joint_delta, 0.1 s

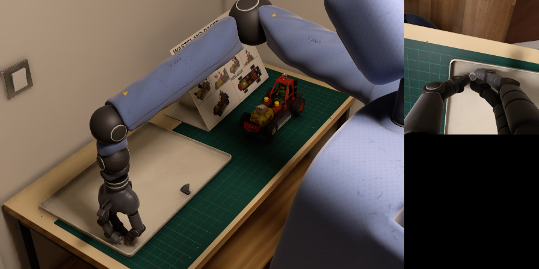R joints 92 5 -112 94 -68 1 156, 679 149 27, -1 0 -100, 92 39 -1, 2, tips 0 -13 176, 15 15 179, -15 7 176. Torso joints 782. Base. Camera -299 648 1151, 63 -50 -59, -62 -78 -1

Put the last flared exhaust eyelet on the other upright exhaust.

R506508502510498503507498t500505498i500493498m500500500 B500500500
